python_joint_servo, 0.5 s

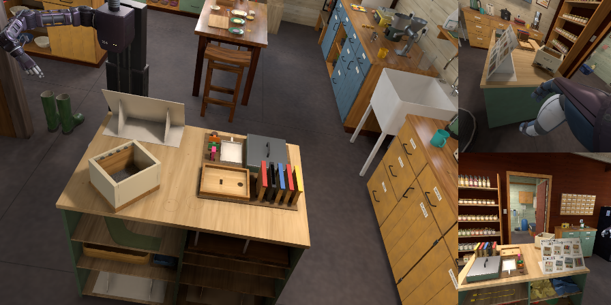R joints 91 49 -87 71 127 -75 -35, 533 -184 271, -30 17 -94, 50 87 0, 50, tips 12 8 105, 20 70 106, 5 70 105, -8 34 55, -18 33 50. Torso joints 761. Base. Camera 1941 937 1327, -75 -5 -65, -21 96 17
arm.servo_j([1.590, 0.852, -1.520, 1.242, 2.213, -1.312, -0.609])
arm.gripper.move(0.050)
arm.move_thumb(0.012, 0.008, 0.105)
arm.move_index(0.020, 0.070, 0.106)
arm.move_middle(0.005, 0.070, 0.105)
arm.move_ring(-0.008, 0.034, 0.055)
arm.move_little(-0.018, 0.033, 0.050)
torso.move(0.761)
base.move(0.000, 0.000, 0.000)

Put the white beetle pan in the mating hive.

arm.servo_j([1.589, 0.851, -1.520, 1.240, 2.213, -1.314, -0.611])
arm.move_index(0.020, 0.071, 0.105)
arm.move_middle(0.005, 0.071, 0.105)
arm.move_ring(-0.009, 0.034, 0.055)
base.move(-0.015, 0.034, -0.065)
